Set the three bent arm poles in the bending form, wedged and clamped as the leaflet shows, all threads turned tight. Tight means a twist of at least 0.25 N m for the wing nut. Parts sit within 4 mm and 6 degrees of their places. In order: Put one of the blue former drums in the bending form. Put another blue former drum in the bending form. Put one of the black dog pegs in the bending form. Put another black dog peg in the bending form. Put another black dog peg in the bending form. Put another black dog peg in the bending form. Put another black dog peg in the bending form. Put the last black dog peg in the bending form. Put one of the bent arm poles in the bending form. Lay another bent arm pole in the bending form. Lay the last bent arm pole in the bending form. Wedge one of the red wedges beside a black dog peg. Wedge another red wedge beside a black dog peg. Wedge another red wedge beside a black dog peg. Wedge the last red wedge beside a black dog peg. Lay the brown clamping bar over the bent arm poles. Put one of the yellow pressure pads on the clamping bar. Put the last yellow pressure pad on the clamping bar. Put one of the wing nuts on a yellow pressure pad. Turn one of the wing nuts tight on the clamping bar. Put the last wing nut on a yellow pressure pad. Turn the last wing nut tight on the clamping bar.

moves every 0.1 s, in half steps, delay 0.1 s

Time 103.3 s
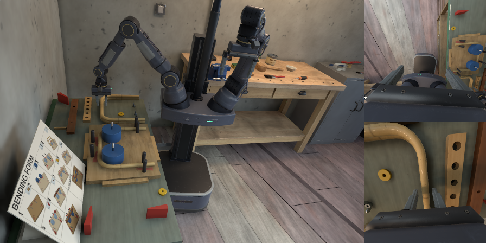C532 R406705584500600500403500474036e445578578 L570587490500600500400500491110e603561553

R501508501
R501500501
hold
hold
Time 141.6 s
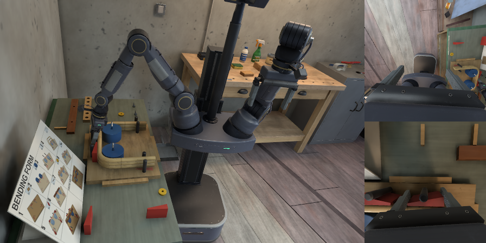C532 R417701500477597491464500593080e467574509 L586587429500600500400500491110e620561492

hold
hold
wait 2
R501482501
R501462501500500500508
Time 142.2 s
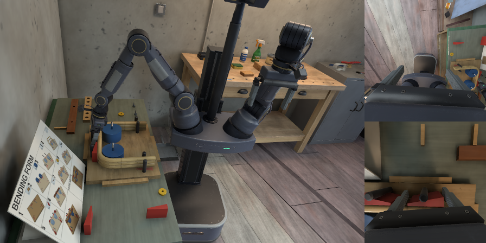C532 R417701500477597491464500593088e467574509 L586587429500600500400500491110e620561492

R503430494e548460506
R506406483e565452509
R513400456500502497500e571454507
R521412430500504494500e557466504
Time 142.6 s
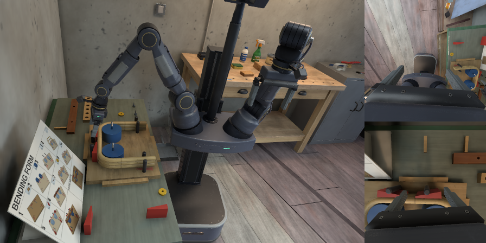C532 R418683495477597491465500593096e480565510 L586587429500600500400500491110e620561492

R527444404502506493500
R530474390502508493500
R534500380503508492500
R533510382502508493500
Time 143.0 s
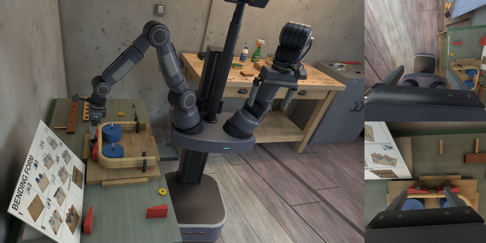C532 R423675476481598493468500595096e484563508 L586587429500600500400500491110e620561492

R534514377500508492500
R534514380500508492500
R536516379500508492500
R534516380502508493500
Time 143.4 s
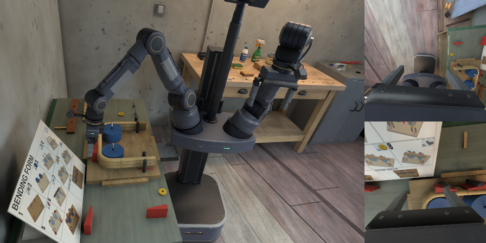C532 R430679450487599496474501597096e480568496 L586587429500600500400500491110e620561492

R534514380502508493500
R533514382502508493500
R534514380502508493500
R533514382502508493500
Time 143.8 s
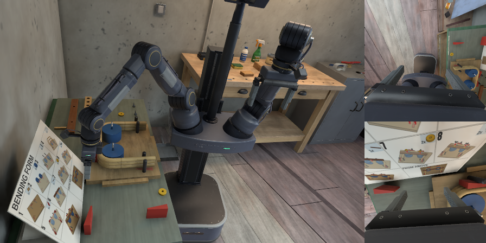C532 R437683422493600499481500598096e479580476 L586587429500600500400500491110e620561492

R534514377500508492500e498574424
R531516383502506493500e500582428
R528518394500506494500
R528522406500506494500
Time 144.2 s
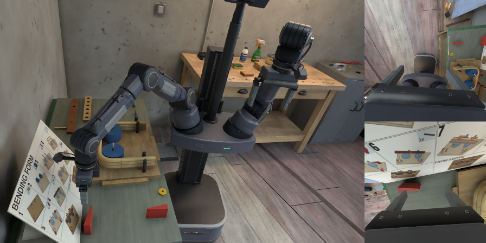C532 R443686397498600501486499599096e479596460 L586587429500600500400500491110e620561492

R518532438
R509540472
R502534493
R500520500
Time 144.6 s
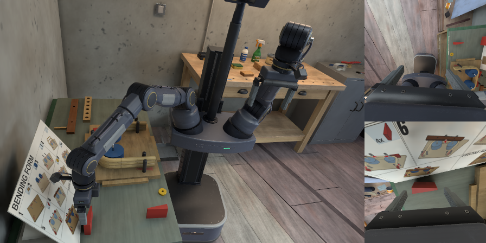C532 R446694388500600501487499599096e480607454 L586587429500600500400500491110e620561492

R500508503
hold
R501496501500502500500
R501496501
